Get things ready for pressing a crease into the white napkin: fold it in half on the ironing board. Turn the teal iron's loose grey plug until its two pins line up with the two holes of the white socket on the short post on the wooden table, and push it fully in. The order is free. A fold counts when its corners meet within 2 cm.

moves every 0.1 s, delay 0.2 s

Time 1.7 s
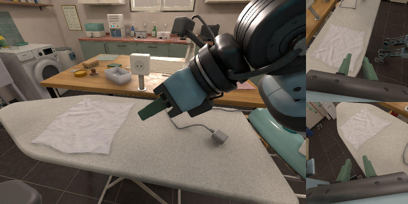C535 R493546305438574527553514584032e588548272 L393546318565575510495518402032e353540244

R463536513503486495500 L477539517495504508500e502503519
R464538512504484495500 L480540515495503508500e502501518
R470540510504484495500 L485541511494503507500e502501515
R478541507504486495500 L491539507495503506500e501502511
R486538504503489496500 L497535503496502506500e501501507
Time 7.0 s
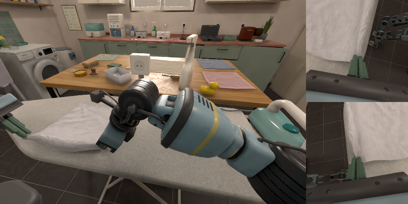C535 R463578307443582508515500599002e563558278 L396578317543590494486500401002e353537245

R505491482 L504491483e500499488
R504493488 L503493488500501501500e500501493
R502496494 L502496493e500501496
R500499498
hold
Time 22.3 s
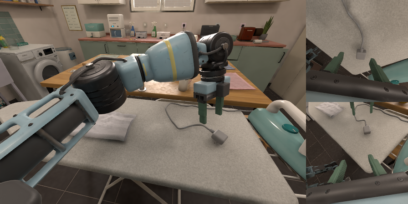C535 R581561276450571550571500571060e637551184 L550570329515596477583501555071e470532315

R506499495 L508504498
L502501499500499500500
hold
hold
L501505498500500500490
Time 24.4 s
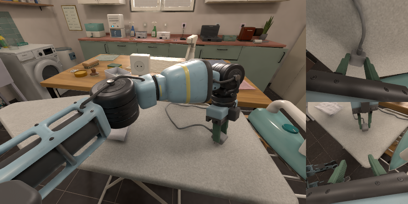C535 R585561273451571551572500570060e635546176 L559587323514596477578504563038e478541311

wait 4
L499488501
L498474502
L494462506502501501500
L488458509505503502500
L479465516510505502500
L470478522515507503500
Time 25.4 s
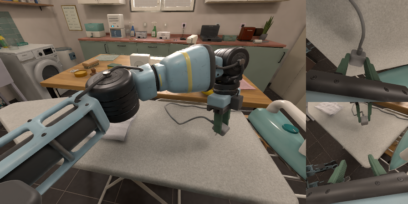C535 R585561273451571551572500570060e635546176 L556572326512597481579503561038e478532311

L466486524516508504500
L466488523516508504500e471480508
L467489523517508504500e469483507
L467488524517508504500e469486506
R500500500 L466488524516508504500e470487505
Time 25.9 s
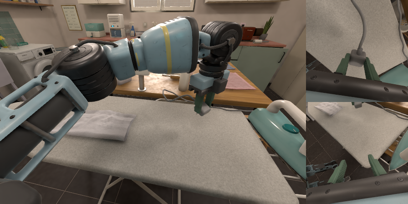C535 R585560273451571551572500570060e635546176 L538563338505599509587491548038e462522315

L467488524516508504500
L468488523517508504500
L468488523517508504500
L468488523516508504500
L468490524516508504500
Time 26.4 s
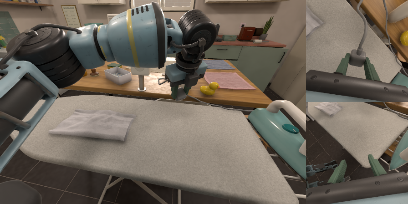C535 R585561273451571551571500570060e635546175 L520556351502592540594485530038e444516317

L469492526517508504500
L470496527517508504500
L470498527516508504500e467501497
L470499528516508504500
L471499528517508504500
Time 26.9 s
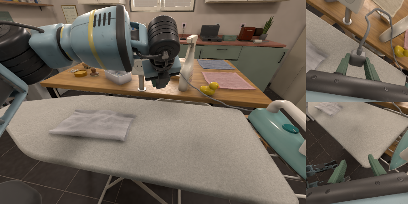C535 R585560273451571551572500570060e635546175 L503553365504575566599486510038e426515316

L471498527517508503500
L471499527516508503500
L471499527516508504500e468511493
L473499525516507504500e470510492
L476498522515507503500
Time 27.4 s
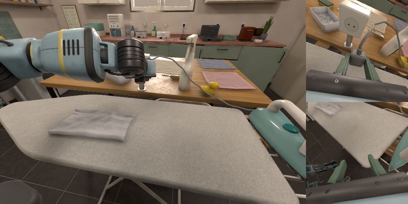C535 R585560273451571551572500570060e635546175 L487552380510552585599494492038e407521314

L480499518511505502500
L486499513508504501500
L493499507
hold
hold
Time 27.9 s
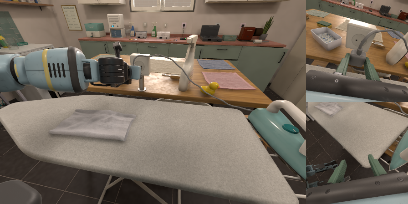C535 R585561273451571551572500570060e635546175 L478552389517536592598500482038e397527311

hold
L501499505
L503499511501500500500
L504499516
L504499518
L504499515500500499500
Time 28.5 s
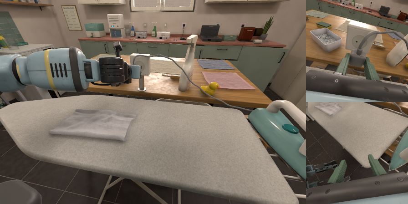C535 R585561273451571551572500570060e635546175 L479552392517536592598500482038e399527312

L502499511e506497502
L501499506
hold
hold
hold
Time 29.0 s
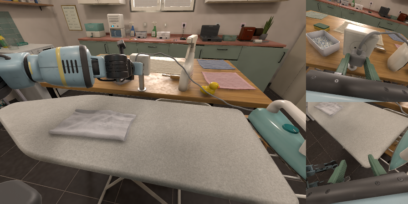C535 R585561273451571551572500570060e635546175 L480551398517536592598499482038e402526313

hold
L500499501
L500499503
L501499505
L501500506
L501500506
L501500505
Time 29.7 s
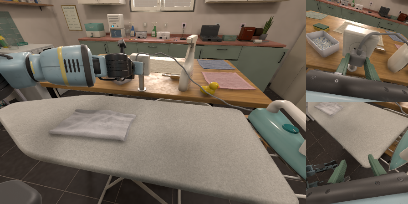C535 R585561273451571551572500570060e635546175 L480551400517536592598500482038e403526314

L502500505
L502500506
L502500507
L502500508
L502500510
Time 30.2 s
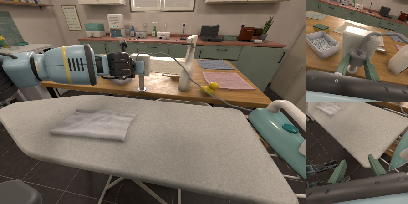C534 R585561273451571551572500570060e635546176 L481551403516536592598500482038e405527315

L502500510
L502499509
L503499511
L503500513
L501501502500500500500
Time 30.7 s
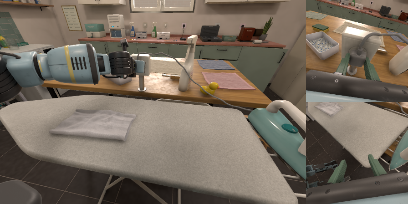C534 R585560273451571551572500570060e635546176 L481551405516537591598500482038e407527316

L501501502501500499500
hold
hold
hold
hold
